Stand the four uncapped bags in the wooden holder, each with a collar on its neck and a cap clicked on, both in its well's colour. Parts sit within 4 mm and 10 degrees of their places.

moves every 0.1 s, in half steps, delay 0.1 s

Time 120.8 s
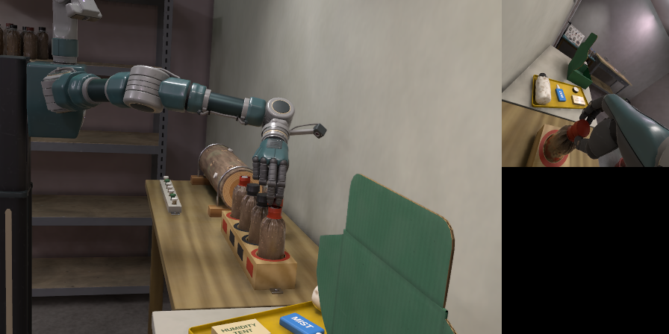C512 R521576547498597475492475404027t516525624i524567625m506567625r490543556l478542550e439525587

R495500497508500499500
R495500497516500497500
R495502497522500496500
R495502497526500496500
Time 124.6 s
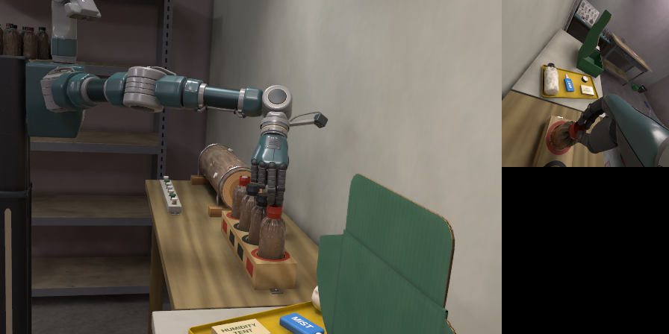C512 R521576546501600499491500400007t515535624i524558625m506557625r490540565l479539559e439526587

Rr500500497l501500497
Rt499492503i501503501m501505502r500500502l500500502
Ri501504501r500500502
Rt499492503i501504502m501504502
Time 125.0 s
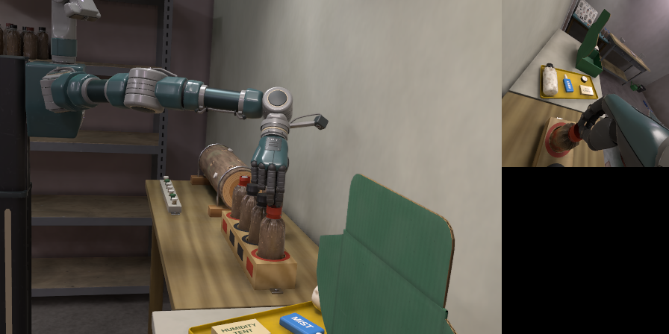C512 R521576545501600499490499401000t516544622i523555624m506553623r490540562l479539556e440526588

Rt499490504i501503502m500503502r500500502l500500502
Rt499489504l500500501
R498500500500500500500t499488503i501503501
R500502500t498487503m500502501
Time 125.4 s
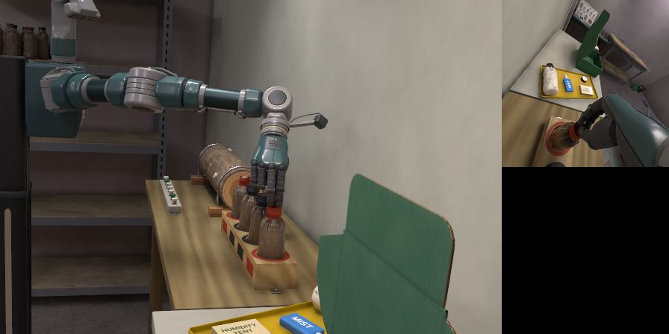C512 R521576546501600499490499400000t516543623i524557626m506556625r490540566l479539560e440526588

Rt499488503
Rt499490502
hold
Ri500502500m501500500
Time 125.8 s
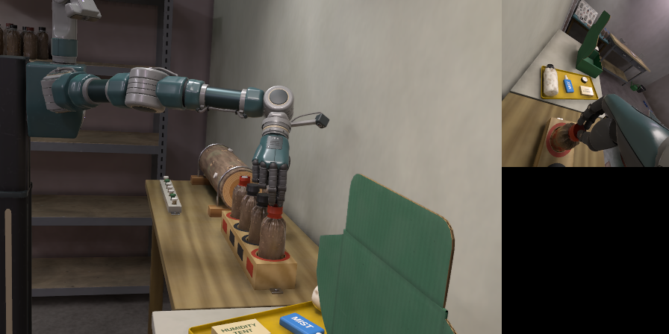C512 R522576546501600498490499400006t515536625i524558626m506558625r490540566l479539560e440526588

Rt500493501
R495498505t500488501i500507500m500505500
R495486505t500481500i499509500m500512500
R492472515500502500500t501477499i500512500m499516500
